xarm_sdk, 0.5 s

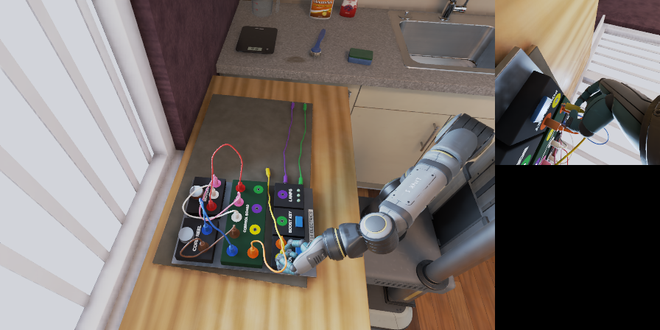R 414 252 980, 72 -41 -56, 50 87 0, 3, tips 15 27 91, 16 46 91, 6 38 52. Base. Camera 448 507 1623, 9 -61 -79, -99 -14 -1
arm.set_servo_cartesian([414.1, 252.0, 979.5, -179.7, 56.2, 150.5])
arm.set_gripper_position(27)
arm.move_thumb(15.0, 26.9, 90.8)
arm.move_index(15.7, 46.2, 91.4)
arm.move_middle(5.8, 38.0, 52.3)
base.move(0.0, 0.0, 0.0)

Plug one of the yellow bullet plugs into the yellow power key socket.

arm.set_servo_cartesian([414.8, 254.5, 969.2, -183.8, 54.5, 147.2])
arm.set_gripper_position(0)
arm.move_thumb(15.4, 33.3, 88.4)
arm.move_index(16.7, 40.9, 88.4)
